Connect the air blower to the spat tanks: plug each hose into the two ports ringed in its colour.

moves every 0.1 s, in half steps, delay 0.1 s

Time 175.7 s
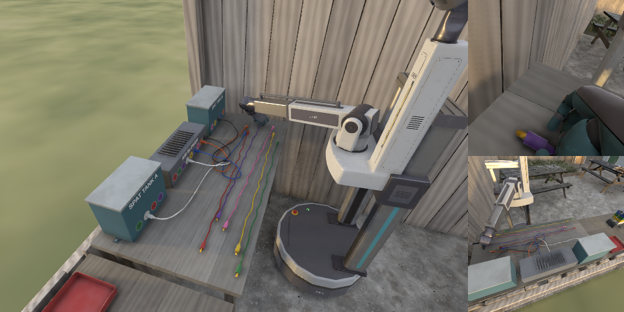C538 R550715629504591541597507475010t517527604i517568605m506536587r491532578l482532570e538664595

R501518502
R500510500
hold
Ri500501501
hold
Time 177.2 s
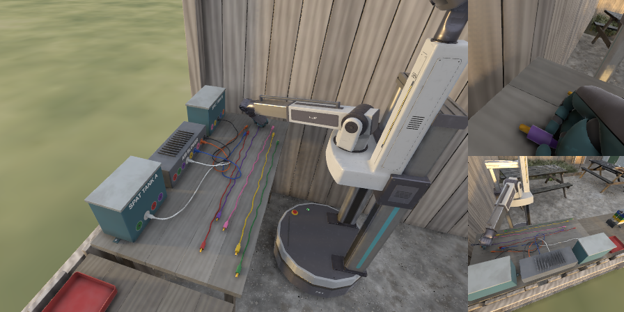C538 R551718629504591541597507475000t518533604i519560604m506536587r491532578l482532570e538667596

R498498501t502519489i504483488m500498496r500499496l502499496
R497486499t501514492i502488492m500498496r500499496l502500496
R497470499t501509495i502492496m500498496r500499496l502500496
R496448495500496500500t501509494m500499496r500499496l501499496
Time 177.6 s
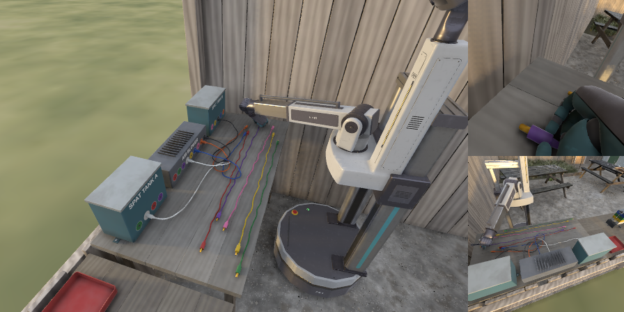C538 R550717629504591541597507475000t518535604i520559603m506534582r492530574l483531565e538666596

R493428490500488500500i499491495m500499496r500499496l500499496
R487404482500476500500i500490494m500499496r500499496l500499496
R482390475500466500500t501510493i501488492m500499496r500499496l500500497
R477378469500458500500t501512492i502486490m500499496r500499496
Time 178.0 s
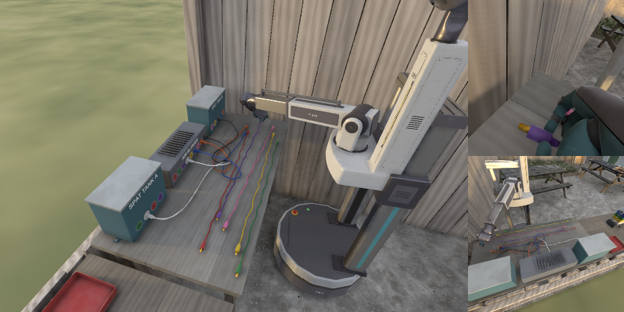C538 R549703627500591541598507483000t518535604i520560604m507532577r492529570l484530560e539654591

R474378464500454500500t501515490i502484488m500500497r500500496l500501499
R464384453500450500500t502517488i503482486m500500497r500500496l500501499
R457394441500448500500t502520486i504480485
R446414428500448500500t502522484i505479483m500501498r500500497
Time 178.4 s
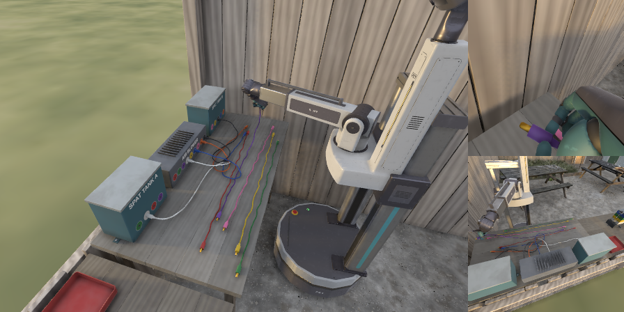C538 R543678619486592538598508516000t518536603i519559603m507532572r492529566l483531557e542632577

R438430414500446500500
R431452404498446501500
R426468400498446501500t503522484
R424484399498446501500
